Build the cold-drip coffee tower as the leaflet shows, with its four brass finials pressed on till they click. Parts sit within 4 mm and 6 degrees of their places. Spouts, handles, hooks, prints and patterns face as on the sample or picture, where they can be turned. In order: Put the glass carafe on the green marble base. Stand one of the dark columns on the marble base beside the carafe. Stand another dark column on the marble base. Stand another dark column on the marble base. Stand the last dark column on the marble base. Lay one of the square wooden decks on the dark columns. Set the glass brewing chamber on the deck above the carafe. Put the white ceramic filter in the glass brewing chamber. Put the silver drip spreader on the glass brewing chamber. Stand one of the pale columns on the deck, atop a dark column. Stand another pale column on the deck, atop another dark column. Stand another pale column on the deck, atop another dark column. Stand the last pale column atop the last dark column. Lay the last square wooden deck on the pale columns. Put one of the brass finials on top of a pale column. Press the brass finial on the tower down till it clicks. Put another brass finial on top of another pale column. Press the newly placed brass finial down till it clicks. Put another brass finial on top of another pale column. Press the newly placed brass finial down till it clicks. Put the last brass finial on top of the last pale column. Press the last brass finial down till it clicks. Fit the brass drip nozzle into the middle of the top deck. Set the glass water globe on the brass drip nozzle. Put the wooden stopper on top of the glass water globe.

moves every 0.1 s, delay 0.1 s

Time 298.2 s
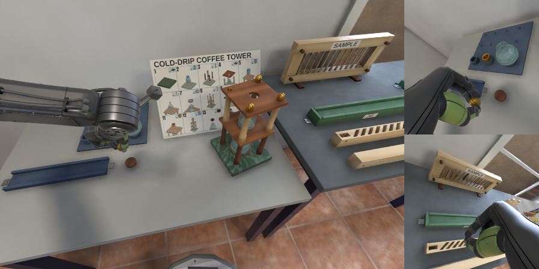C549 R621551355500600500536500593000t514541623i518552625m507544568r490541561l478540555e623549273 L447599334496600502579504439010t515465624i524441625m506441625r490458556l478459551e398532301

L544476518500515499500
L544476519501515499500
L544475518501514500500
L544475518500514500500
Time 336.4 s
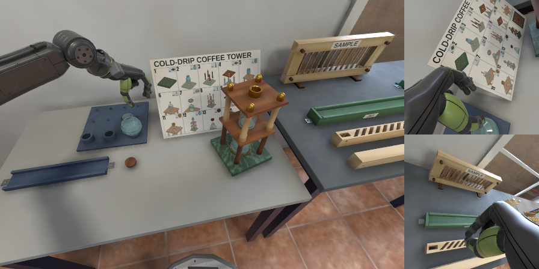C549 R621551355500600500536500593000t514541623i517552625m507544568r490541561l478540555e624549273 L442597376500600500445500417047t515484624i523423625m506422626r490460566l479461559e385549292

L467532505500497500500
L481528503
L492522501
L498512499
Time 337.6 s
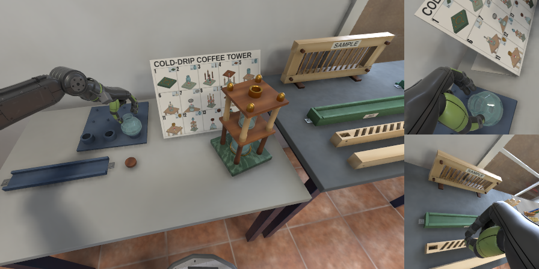C549 R621551355500600500536500593000t514541623i518552626m507544568r490541561l478540555e624548273 L431617378500600500447500415047t515484624i523423625m506422626r490460566l479461559e384557290

hold
hold
L500499499
Lt500494500i500505500m500506500
Lt500497500i500501500m500502499
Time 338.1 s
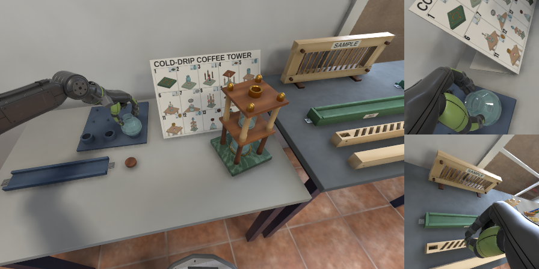C549 R621551355500600500536500593000t514541623i518552626m507544568r490541561l478540555e624548273 L430618378500600500447500415047t515484624i523423625m506422626r490460566l479461559e384558290

Lt500487498i500505499m500506498r500500498l500500499
Lt500496500i500504500m500505500r499500500l500501500
Lt500497501m500504501r500500501
Lt500498500i500500501m501500500r500500501l500500501
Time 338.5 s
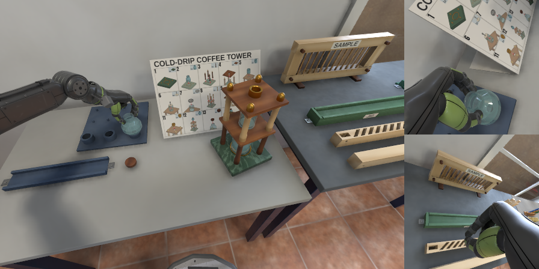C549 R621551355500600500536500593000t514541623i518552626m507544568r490541561l478540555e624548273 L430618378500600500448500415034t515477624i524428625m506428625r490460565l479461559e384558290

Lt501484496i499505499m500504498r500499498l500499498
Lt502473491i499511497m500510496r500500497l501500497
L500498499t503473490i499514496m499513495r500500497l501500497
L500491499t502475492m499514495r500500497l501499498
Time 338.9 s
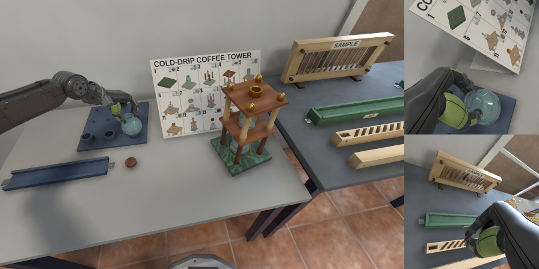C549 R621551355500600500536500593000t514541623i518552626m507544568r490541561l478540555e624548273 L430619378500600500447500415030t515473623i524429625m506428625r490460564l479461557e384558290

L499483499t502482495i499511498m500512497r500500497l501500498
L499477499r500500497l500500498
L502473499m500511497r500500497l500500498e500488501
L509467498t502480494l500500498e502485504
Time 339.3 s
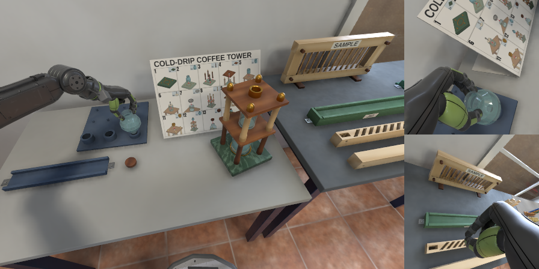C549 R621551355500600500536500593000t514541623i518552626m507544568r490541561l478540555e624548273 L431611378500600500448501415030t515474624i524430625m507429625r490460560l479460554e383554290

L518461496500501500500r500499497l500499498e504484505
L529462493500503500500e507485508
L537464492500504500500e511484512
L541467492500504500500i498510498r499499499l500499499
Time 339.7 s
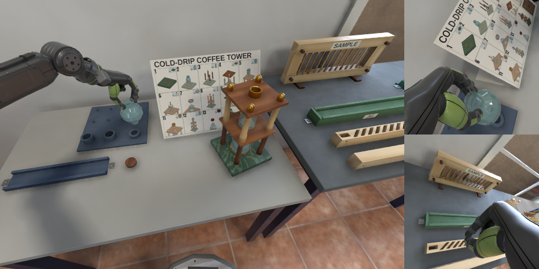C549 R621551355500600500536500593000t514541623i518552626m507544568r490541561l478540555e624549273 L440596376500600501445501416030t515474624i524430625m506429625r491459557l479459552e385548293

L543468492500505500500
L543469491500505500500
L543469491500505500500t502481494r500498499
L543469491500505500500e522482515
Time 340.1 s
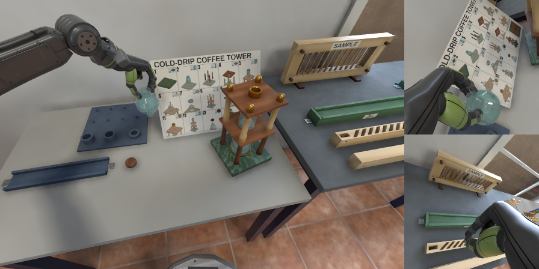C549 R621551355500600500536500593000t514541623i518552626m507544568r490541561l478540555e624549273 L458583373500600501440500420030t516474624i523429625m506429625r490458556l478458551e392542299

L543469491500505499500
L542469491500505499500
L542469491500506500500
L542469491500505500500
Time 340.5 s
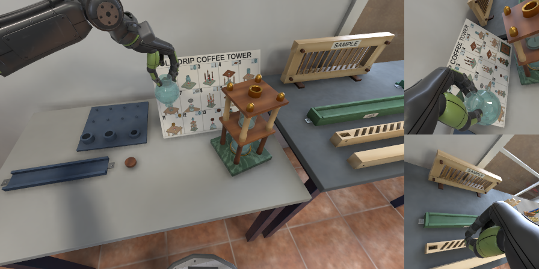C549 R621551355500600500536500593000t514541623i518552626m507544568r490541561l478540555e623548273 L477570369500600500434500425030t516474624i523429625m506429625r490457556l478458551e403534305

L542469491500505500500e532481512
L542469491500505500500e533480510
L542469491500505500500e536481509
Rt501502499i501498499 L542469491500505499500e537483507
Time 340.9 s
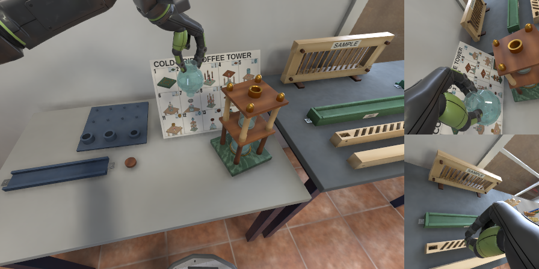C549 R621551355500600500536500593000t514541623i518552626m507544568r490541561l478540555e623549273 L496558366500600500428500430030t516474624i523429625m506429625r490457556l478458551e417526309

L542469491501505499500
L542469491501505500500
L542469491500505500500
L543471491500505499500t502479494m499512496
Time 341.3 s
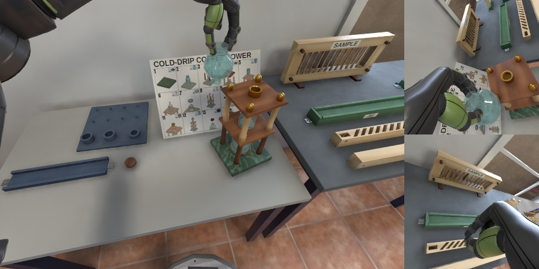C549 R620551355500600500536500593000t514541623i519552625m507544568r490541561l478540555e623548273 L514545362500600500423500436030t516474624i523429625m506429625r490457556l478458551e435519311

Rt500496501i499502501m500500506r500499505l500499504 L543477491501504499500t502476492i499512497m499513495
L539494492501503500500t502473490i499514496m500514494e539494497
L532511493500502500500t503471490m500515494e528501499
Rt500499501i499499500 L518520496
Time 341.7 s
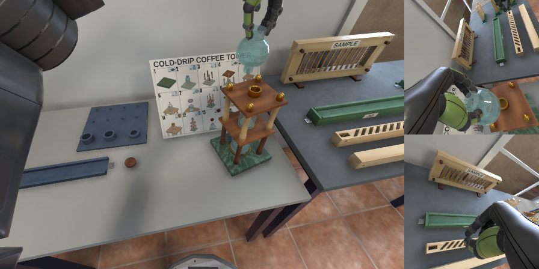C549 R620551355500600500536500593000t514539623i518554626m507543573r490540565l478539559e623548273 L530538360500600500420500440030t516474624i524430625m506429625r490457556l478458551e448516310

L506520498t502474492i498512497m500513496
Rt501497500i500498499 L499511499t501480494i499508498m500510497
Rt501503499i501493498m500500499r500500499l501500499 Lt501481495
Rt501508497i501490496m500500497r500500497l501500497 Lt501482495m499510497
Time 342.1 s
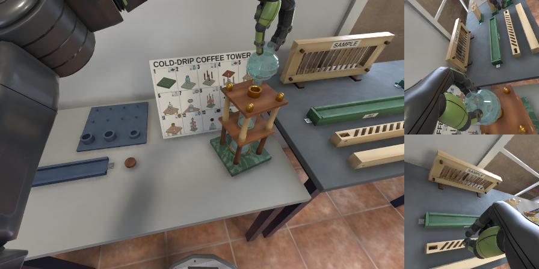C549 R620551355500600500536500593000t515536624i517552626m507544574r490540566l478539559e623548273 L536546359500600500419500441030t515474624i524430625m506429625r490457556l478458551e450519311

L499499498
Rt500503499i500497499m500500497r500500497l501500497
Rt501502500i501499500m500500497r500500497l500500498 Lt502481494
Rt501501500m500500497l500501498
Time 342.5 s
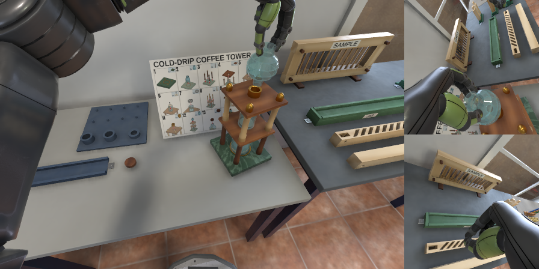C549 R620551355500600500536500593000t515538623i517550625m507544570r490540562l479539556e623548273 L536546359500600500419500441030t515474624i524430625m506429625r490457556l478458551e450520311

Rr500501499 Lt502480494m500510496
Ri500497499 L498498499
Rt500502499 L497498498
hold
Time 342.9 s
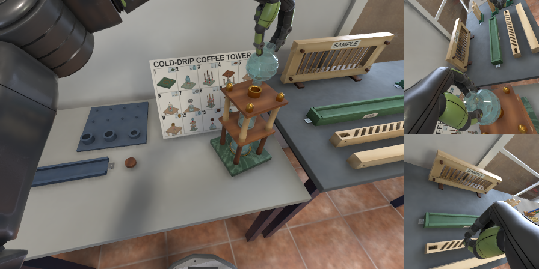C549 R620551355500600500536500593000t515538624i517550625m507544568r490541560l479540554e623548273 L535546359500600500419500441030t516474624i524430625m506429625r490457556l478458551e449519311

hold
L499499499
hold
L499502498
L497506497500500498500
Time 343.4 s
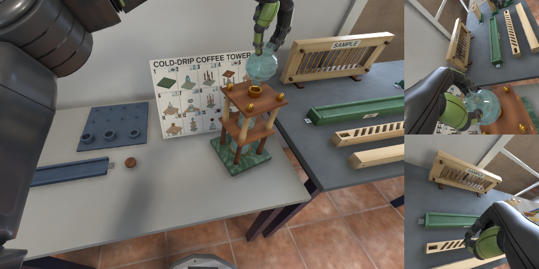C549 R620551355500600500536500593000t515538623i517550625m507544568r490541560l479540554e623548273 L535546358500600500419500441030t516474624i524430625m506429625r490457556l478458551e449520311

L496509497500500497500
L497509498
Rt500503500 L499509499
Rt501504500i500497499 L499508499
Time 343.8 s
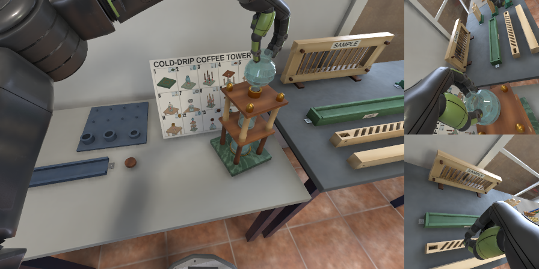C549 R620551355500600500536500593000t515538624i517550625m507544568r490541560l479540554e623548273 L535551358503600500419502441030t516474624i524430625m506429625r490457556l478458551e446522313

L499508499
L499509499
Ri501496499 L498509499
L498509499
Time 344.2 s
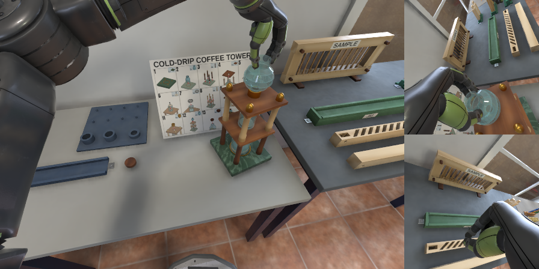C549 R620551355500600500536500593000t515538624i517550625m507544568r490541560l479540554e623549273 L535554358503600500419503441030t516474624i524430625m506429624r490457556l478458551e445524314

Rt501504499 L499510499t502477493i498510498m500512497
Lt502474491i498512497m500513496
Ri500497499 L499508499t502471490i498514497m500515495
Lt502472490
hold
Ri501498499 L499505499t501485496i499507498m500508498
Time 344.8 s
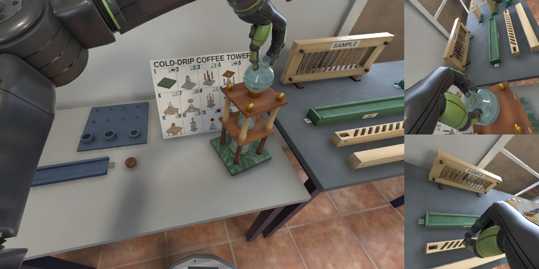C549 R620551356500600500536500593000t515538624i517549625m507544568r490541560l479540554e623549274 L535554358504600501420504441029t516474624i524430625m506429624r490457556l478458551e445525314

L499501499t499500500i500500499m500501500
L498498499t500502500i500498500m500498500
Rt500504499i500499500m500500501r500500501l500500501 L498497499t500503500i500496500m500496500
Ri499500500 L498492498t500508500i500492500m500492500r500501502l500501501
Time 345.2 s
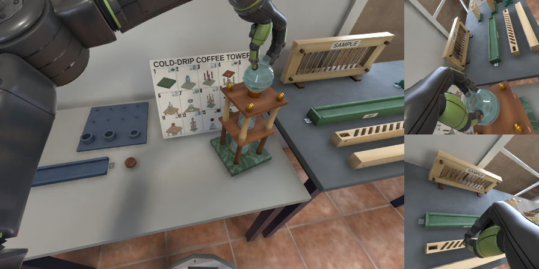C549 R620551355500600500536501593000t515538624i518549625m507544568r490541561l479540555e623549273 L535554358503600500419502441035t516477624i524428625m506427624r490457556l478458551e445524313

Ri500500499m500500501l500500501 L498485498t499509500i500493500m500492501r500503503l500501504e505491497
Rt501504498i501498499 L498477498i500496500m500497501r500501505l500501503e507487495
Ri501499499 L496470498r500501503l501501505
Rt501504499 L484474496t500501500r500500502l500500503
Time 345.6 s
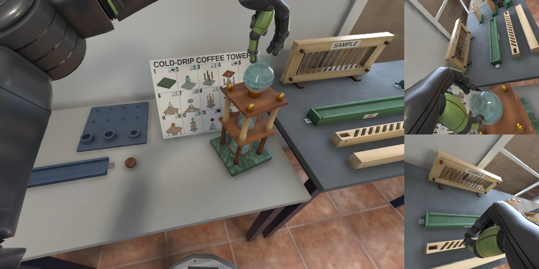C549 R620551355500600500536500593000t515537624i518548625m507544569r490541561l478540555e623549273 L534546358503600500419502441049t515485624i524421625m506421625r490459560l478460555e447520312

L467487494500498500500r500500502l500500503
L454505493500497500500r500500502
Rm500500499r500500499 L452520493500496500500r500500502e451508498
Ri500501500 L454530493500496500500r500500502l501500501
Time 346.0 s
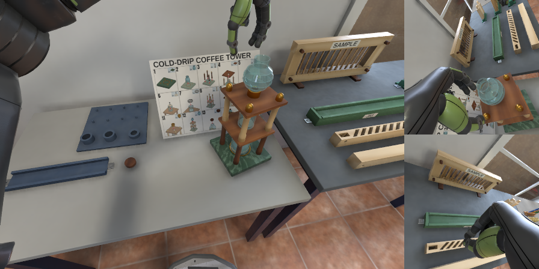C549 R620551355500600500536500593000t515537624i518548625m507544569r490541561l478540555e623549273 L518547356503600500422503438049t515486624i524421625m506421625r490459563l478460558e430521311

Rt500504498m499500500r499500500 L457532492500495501500r500500502
Rm500500501 L457533492499495501500r500500502
L457532493499495501500l500501501
L456532493500495500500r500501501e461516486
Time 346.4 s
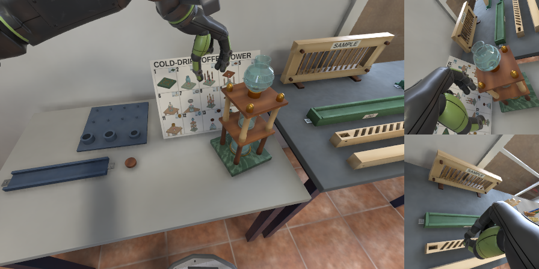C549 R621551355500600500536500593000t514537624i518548625m506544569r490541561l478540556e623549273 L499561353502600500427502432049t515486624i524421625m506421625r490459565l479460559e410528307

Rm500500499 L456532493500496500500e462515483
L456532493499496500500
Rr500501499l501500499 L456532493499495501500
L456533493500495501500
